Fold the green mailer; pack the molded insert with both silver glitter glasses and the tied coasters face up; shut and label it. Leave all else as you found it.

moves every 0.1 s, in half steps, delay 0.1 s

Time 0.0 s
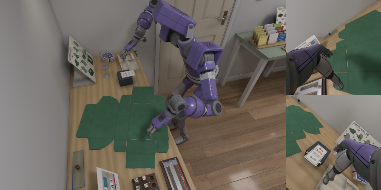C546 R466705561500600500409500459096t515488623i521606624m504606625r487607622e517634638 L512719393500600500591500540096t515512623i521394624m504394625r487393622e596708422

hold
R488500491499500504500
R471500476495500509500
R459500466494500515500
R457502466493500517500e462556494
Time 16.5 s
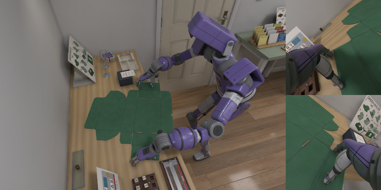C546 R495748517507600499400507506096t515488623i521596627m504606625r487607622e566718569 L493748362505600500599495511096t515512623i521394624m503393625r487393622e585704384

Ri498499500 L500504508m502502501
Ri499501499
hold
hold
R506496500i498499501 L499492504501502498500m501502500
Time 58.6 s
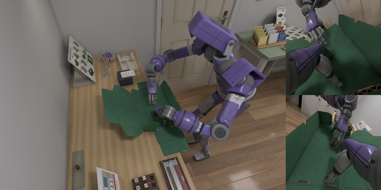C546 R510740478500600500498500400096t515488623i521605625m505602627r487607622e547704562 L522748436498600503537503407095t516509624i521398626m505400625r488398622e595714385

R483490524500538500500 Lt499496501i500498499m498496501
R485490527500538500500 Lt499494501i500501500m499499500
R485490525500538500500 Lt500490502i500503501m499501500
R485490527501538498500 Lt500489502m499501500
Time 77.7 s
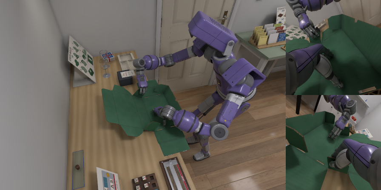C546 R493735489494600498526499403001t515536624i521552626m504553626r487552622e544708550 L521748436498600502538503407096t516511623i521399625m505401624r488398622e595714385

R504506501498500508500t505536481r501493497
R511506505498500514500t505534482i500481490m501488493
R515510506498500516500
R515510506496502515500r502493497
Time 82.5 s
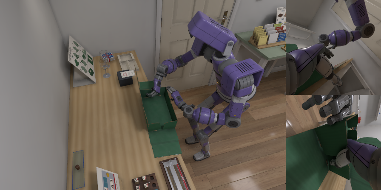C546 R503744490430571494525517405000t515541624i518554625m504551624r488548620e574723569 L545748496454548574526588459090t515506624i521401625m504401625r487401621e640740426

Rm498492496
R504508499
hold
Rt501533482m502491495r499500500 Lr500499500
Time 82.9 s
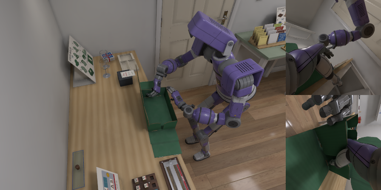C546 R503745490430571494525517405000t516541624i520555625m503551624r488547620e574723569 L545748496453548574526588459090t515506624i521401625m504401625r487400622e640740426

L502498501
hold
Rm500492496
Lr500501500
hold
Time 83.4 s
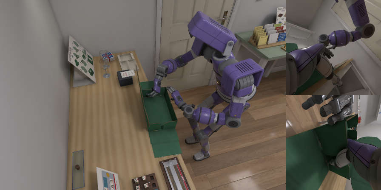C546 R504745490430571494525517405000t516541624i520555625m505551624r487548620e574723569 L545748496453548574526588459090t515506624i521401625m504401625r487399622e640740425

L511502490500504500500
L532502473500512500500
L545498454498514499500
L549494441497510497500
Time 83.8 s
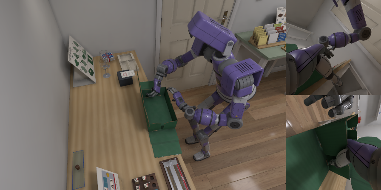C546 R504745490430571494525517405000t516541624i520555625m505551624r487548620e574723569 L549748492457548576524587458090t515506624i521401625m504401625r487400622e641740423

L534494451
L517498476e519494499
L503500497500502500500e509504529
L506494479498498499500t500505499i500495499m500494500r500494500e520500520
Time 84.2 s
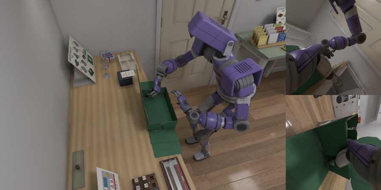C546 R504745490430571494525517405000t516541624i520555625m505551624r487548620e574723569 L556747484460550577523587456090t515506624i521401625m504401625r487400622e647737416

L516484440497488497500t500506499i500494499m500493500
L525476407495480495500i500494499r500495500
L527474400493478494500
L526474397493478494500
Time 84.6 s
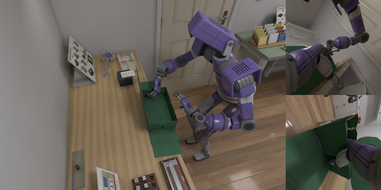C546 R504745490430571494525517405000t516541624i520555625m505551624r487548620e574723569 L559743470454553571530585456096t515511623i521394624m504394626r487394622e656734415

Rt499533482r501498499 L526474397493476494500
L526472395493476494500
L526472395493476494500
L524472397493476494500
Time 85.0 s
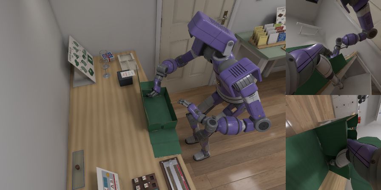C546 R504745490430571494525517405000t516541624i520555625m505551624r487547620e574723569 L564738448446559560541581457096t515512623i521394624m504394625r487394622e669725408

L521472400493476494500e546454483
L513476406492476492500
L501480419492478490500
L488484435493478486500
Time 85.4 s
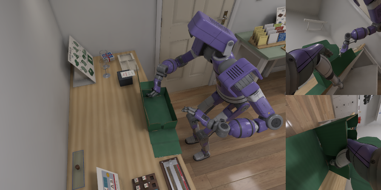C546 R504745490430571494525517405000t516541624i520555625m505551624r488547620e574723569 L568733427441566547552576461096t515512623i521394624m504394625r487394622e679716404

L477486448492478483500
L471488455491480481500
L468488456491480481500e483440417
L468488456493478481500e477424409
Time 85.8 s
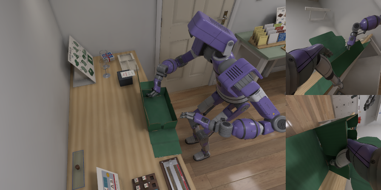C546 R504745490430571494525517405000t516541624i520555625m505551624r488547620e574723569 L564730417443574536565567465096t515512623i521394624m504394625r487394622e679708394

L468490456492478483500e467408406
L468488458492480483500e458412416
L467486462492482483500e462464455
L467486460493480481500e470518488
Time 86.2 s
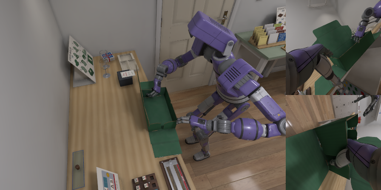C546 R504745490430571494525517405000t516541624i520555625m505551624r488547620e574723569 L557728406450584522579555472096t515512623i521394624m504394625r487394622e672691375

L466488456493478481500e469538498
L466490456493478481500e463530492
L464490455493478480500e453514481
L472490464494484484500e460504481
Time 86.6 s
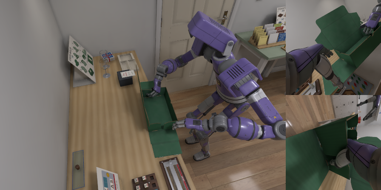C546 R504745490430571494525517405000t516541624i520555625m505551624r488547620e574723569 L551726398458590512588543481096t515512623i521394624m504394625r487394622e664695372

L486494482496492493500e480502490
Rt499532483m499493497r501498499 Le496502499
hold
hold
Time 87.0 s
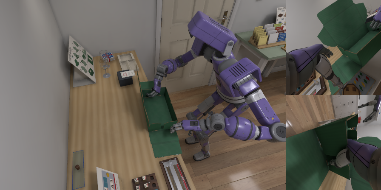C546 R504745490430571494525517405000t515541624i520555625m504551625r488547620e574723569 L547725394464593506592536486096t515512623i521394624m504394625r487394622e659695370

hold
L480504490500494492500
L458508480498488483500
L448512478497484479500e418466457
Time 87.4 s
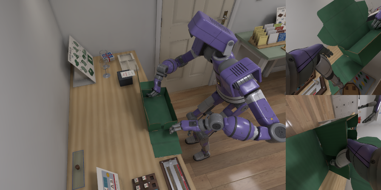C546 R504745490430571494525517405000t515541624i520555625m503551625r488547620e574723569 L546725393466594506593535488096t515512623i521394624m504394625r487394622e657695368

L447516480499484479500e419498476
L446518484499486479500e418548505
L439520488499486479500e408568519
L435520489500486477500e399558523
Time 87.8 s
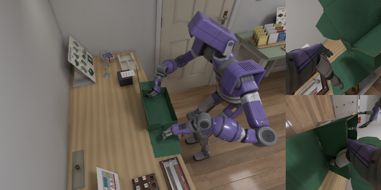C546 R504745490430571494525517405000t515542624i520555625m503551625r488547620e574723569 L534729388483598502599517499096t515512623i521394624m504394625r487394622e640695364

L433520486500486477500
L435522487500486477500
L441530488499486479500
L453540490500488484500
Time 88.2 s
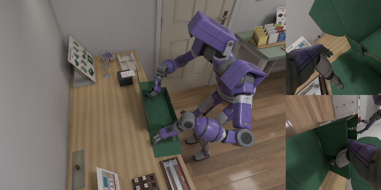C546 R504745490430571495525517405000t515542624i520555625m503551625r488547620e574723569 L521734386500600502600500510096t515512623i521394624m504394625r487394622e618705369

L471550492499492489500
L486552496
L498546499
L508532500500500500500
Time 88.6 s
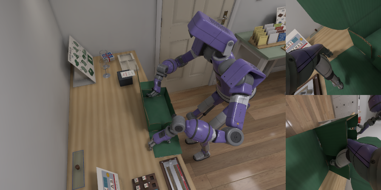C546 R504745490430571494525517405000t515542624i520555625m503551625r488547620e574723569 L516745384507600501599493514096t515512623i521394624m504394625r487394622e609709374

L514520502
L518510503500498500500
L520508503
L524506504501494498500
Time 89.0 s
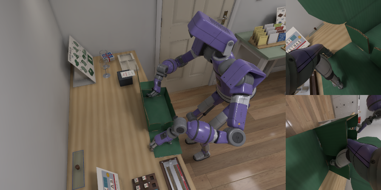C546 R504745490430571494525517405000t515542624i520555625m503551625r488547620e574723569 L518748385507600501599493515096t515512623i521394624m504391625r487394622e612710374

L531506506501492498500m500504501
L538506506501490498500
L540504506501490496500i500501500m500505501
L537504508501490496500
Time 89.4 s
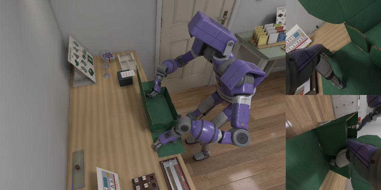C546 R504745489430571494526517405000t515541624i520555625m503551625r488548620e574723569 L525748386505600502598494521096t515512623i521393624m504391625r487394622e618710373

L535506509501490496500i500501500m499505501
Rt499532484m502492496 L523498506m499505501
L510486503
L501466498i500497499
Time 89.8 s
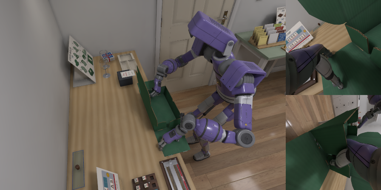C546 R504745489430571494526517405000t515541624i520554625m504551625r488548620e574723569 L531747387506600502596493526096t515512623i521398625m504395626r487394622e623710372

L502444501m500499500
Rt499532483i499479490m500493497r500496498 L504446501m501497500
L504470501m501497499
hold
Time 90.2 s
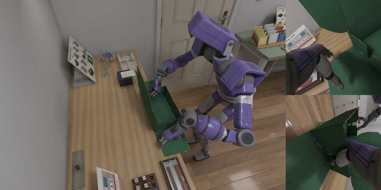C546 R504745489430571494526517405000t515541624i521554625m505551625r487548620e574723569 L532738387507600502596493526096t515512623i521396625m504395626r487394622e621707370

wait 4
L498500501
Le496522515
Le493546535
Le491558547
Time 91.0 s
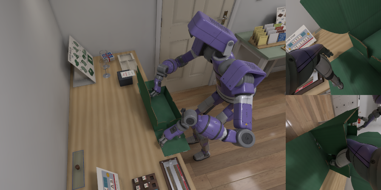C546 R504745489430571494526517405000t515541624i521554625m505551625r487548620e574723569 L532737387507600502596492526096t515512623i521396625m504394625r487394622e621708371

Le487558555
Le483556557
Le480552561
Le479542554
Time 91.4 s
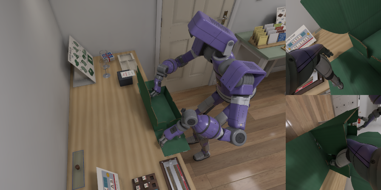C546 R504745489430571494526517405000t515541624i521554625m505551625r487548620e574723569 L531737387507600503596493526096t515512623i521396625m504394625r487394622e618720382

hold
hold
hold
hold
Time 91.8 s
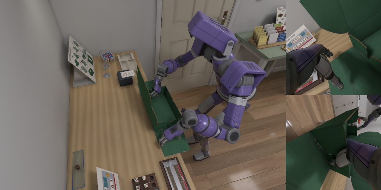C546 R504745489430571494526517405000t515541624i521554625m505551625r487548620e574723569 L532737387507600503596492526096t515512623i521396625m504394625r487394622e615725389

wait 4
Rt500532484i498480490r502495498
hold
hold
Ri497482491r501495497
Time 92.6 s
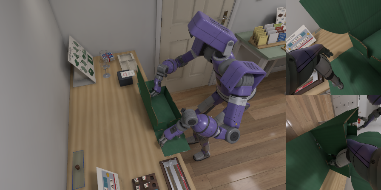C546 R504745489430571494525517405000t516541624i523554625m505551625r488548620e574723569 L532737387507600502596492526096t515512623i521396625m504394625r487394622e615725389

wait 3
Ri498481491
hold
Ri498480490
Ri500478489
hold
Ri498481491
Ri499480490
hold
Ri499479489 L508498500498502506500t500494501i500504500m500505500r500504500
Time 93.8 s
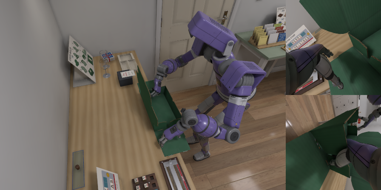C546 R504745489430571494526517405000t515541624i520554625m505551625r488548620e574723569 L532737387507600502596492526096t515512623i521396625m504394625r487394622e615725389

L529492500497506518500i500504500m500506500r500505500
L548488500494512529500t500496501m500501500r500505500
Rt500532483i498482491 L556486500493514533500t500493502m500501501r500503500e607516518
L556486500493514533500t500499500i500493498m500502500r500501500
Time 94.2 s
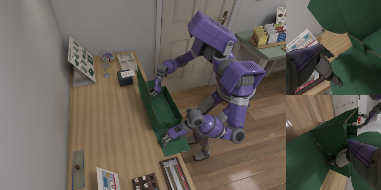C546 R504745489430571494526517405000t516541625i522554625m505551625r488548620e574723569 L537736387495600500598505521090t515506624i521404627m504399625r487398622e626727389

Ri498481490 L555488502495514534500i500495498m500501500r500501500
Ri501478489 L555492502495512534500t500495501i500497499m500502500
L555500504495510534500t500486502i500504501m500504501
Ri498481491 L557508505497510534500t500486502
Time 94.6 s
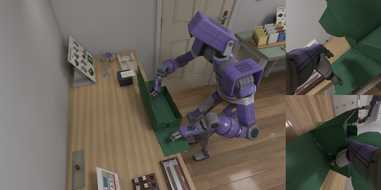C546 R504745489430571494526517405000t515541624i521554625m505551625r488548620e574723569 L546733387474596498596526512089t515504624i521402627m504399625r487400622e650728396

L558516507497508534500m500503500
Ri499480490 L558520509498506537500t500513498i500493498m500498499
L555522513498506537500
L555528502499502533500e584434527
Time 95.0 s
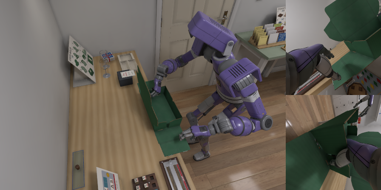C546 R504745489430571494526517405000t515541624i521554625m505551625r488548620e574723569 L558734389447585498585553504074t515493626i521406627m504403626r487400622e674723409

Rt501531484i499479489 L549528496501500527500e533496585
L539522502500502525500i501495498e492540622
L536516512499504527500e479542618
Ri497482491 L541522509498504531500e471532600
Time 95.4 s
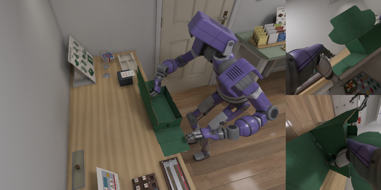C546 R504745489430571494526517405000t516541624i522554625m505551625r488548620e574723569 L568739390430571498571570503089t515506625i521403627m504401625r487400622e683719425

L542532505499504535500
Ri496484493 L537550502498504539500e449534561
Rt499533483i495487494m499495497 L526566497500504537500e454532517
Ri496484492 L515584490500502537500e446538485
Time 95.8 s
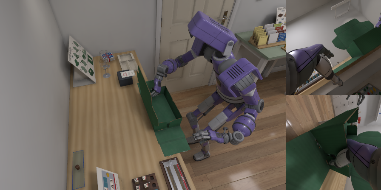C546 R504745490430571494525517405000t517540625i523553625m505551625r488547620e575723569 L576745391415552499552585501089t515506625i521403627m504401625r487400622e675726444

Rt501531484i499479489m500493496 L506594487499502533500
L492598485499502529500
Ri501477488r501495497 L473588485501502521500
Ri498480490m501493497 L447570482501502511500
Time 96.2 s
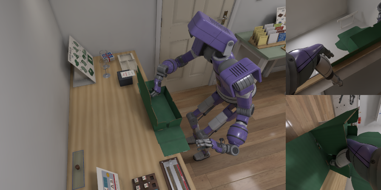C546 R504745489430571494526517405000t515541624i521554625m504551625r488548620e574723569 L578762388404529499529596500089t515506625i521403627m504401625r487400622e661734439

Ri498482491 L425548478
L407526475
L413508477e444508462
Rt501531484i500478489 L448502486e471502478
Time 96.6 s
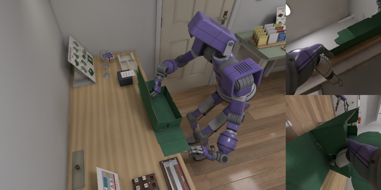C546 R504745489430571494526517405000t515541624i519554625m504551625r488548620e574723569 L564772384403523500523597501089t515506625i521403627m504401625r487400622e644740429

L485500496e494500492
L499500502500500500500e502500501
Ri498481491
hold
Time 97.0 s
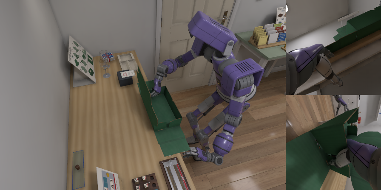C546 R504745490430571494526517405000t516541624i522554625m505551625r488548619e574723569 L557772382403524500524597501089t515506625i521403627m504401625r487400622e640740426

L501492498
L502462494499504496500
L502434492498510491500
L503418495497518489500
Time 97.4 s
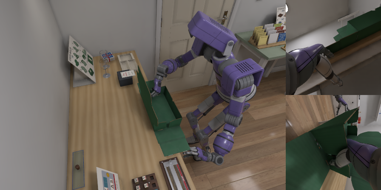C546 R504745489430571494526517405000t516541624i521554625m505551625r488548619e574723569 L557770382403525501525597500089t515506625i521403627m504401625r487400622e642740427

L502420501497522487500
L498420506498524485500e555478463
L494424513498524485500m499499500e552474454
L490426520498526485500
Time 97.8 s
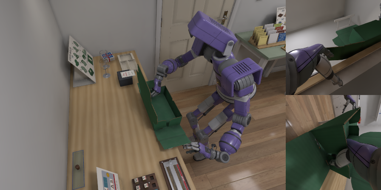C546 R504745489430571494526517405000t516541624i521554625m505551625r488547619e574723569 L558755382406533512533594495089t515506625i521403627m504401625r487400622e654736423

L485430525497526487500t500497500i500497499m500504500r500504500
L475434531497524489500t500491500i500503499m500510500r500509500
L465438536496524491500t500489500i500505499m501512500r500512500
Ri498479490m500494497r500498499 L459446539497524495500t500489500i500505498m500512500r500512500
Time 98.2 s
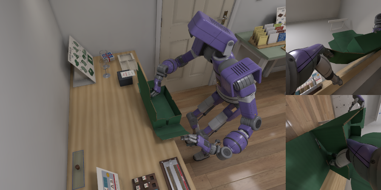C546 R504745490430571494525517405000t516541624i521554625m505551625r489546619e574723569 L556740387415544528541590486086t515504625i521403627m504403625r487403622e661731412

L453452543499524498500t500490500i500506499m500511500r500511500
L452460549500524500500t500491500i500509499m500505500r500505500e467494454
L453466552500522500500t500497500i501504500m500504500r500504500
L457472553497520497500t500498500i501504500
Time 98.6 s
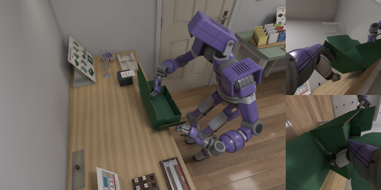C546 R504745490430571494525517405000t516541624i522554625m504550625r488546619e574723569 L547729396422547542542588478059t515490625i520414626m504418625r487418622e656729402

L462480548493520494500t500498500
L470484542491520487500t500489499i500506500m500504500
Ri498481490r500498499 L476488535486520482500t501482497i500510499m500505499
L482492530482520481500t500502500i500498500m500499500
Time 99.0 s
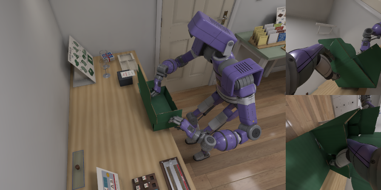C546 R504745489430571494525517405000t516541624i522554625m504551625r488547619e574723569 L538724408433553552541585467047t515484625i521423625m504422625r487420622e648727393

Rt500531484i498480490 L484494529480522480500i500493500
Ri500478489 L485498527480522480500i500490501
L485500527482522483500i500491501
Ri498480490 L485506527480522482500i501492501
